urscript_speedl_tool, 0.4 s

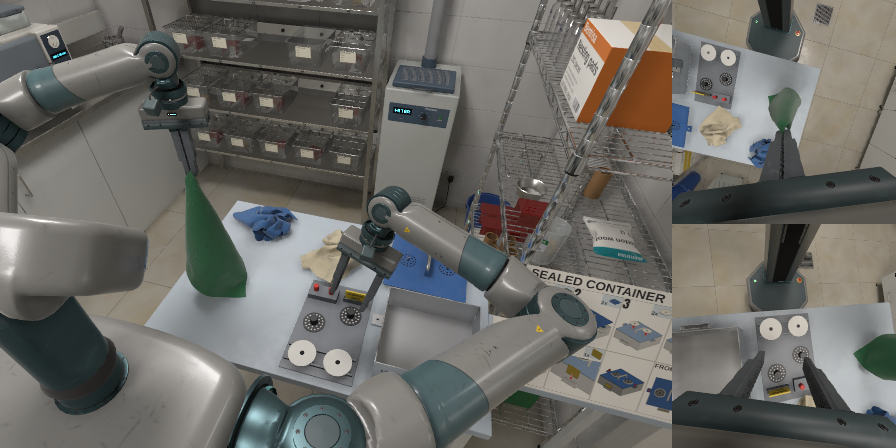R 44 720 538, -27 96 -11, -84 -17 51, 70. L -329 511 740, 0 100 0, -99 0 -12, 3. Base. Camera 912, 1 68 74, 100 -2 0

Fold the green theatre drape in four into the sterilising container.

speedl(in_tool([0.002, 0.062, 0.012, -0.26, 0.28, 0.34]), a=5) # right
rq_move(116) # right
speedl(in_tool([0.004, -0.001, -0.023, 0.00, 0.00, 0.61]), a=5) # left
rq_move(249) # left
set_base([0.000, 0.000, 0.000])
